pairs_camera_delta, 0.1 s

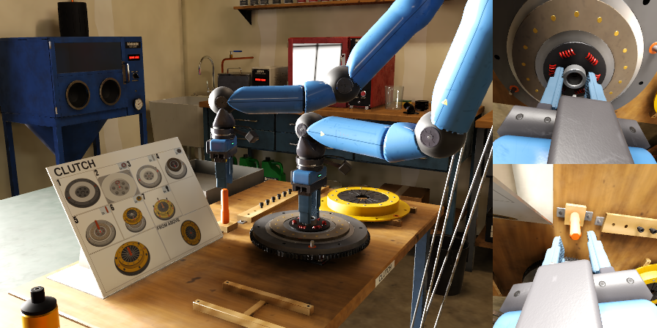R -60 47 1468, 1 97 23, 27 -22 94, 40. L 158 130 1326, 1 97 23, 54 -20 82, 37. Base. Camera 1343, -1 -97 -23

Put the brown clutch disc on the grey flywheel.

R: position x=+0 y=+0 z=+0 | L: position x=+1 y=+1 z=+0 grip=+13 | base forward=+0 left=+0 turn_left=+0.0
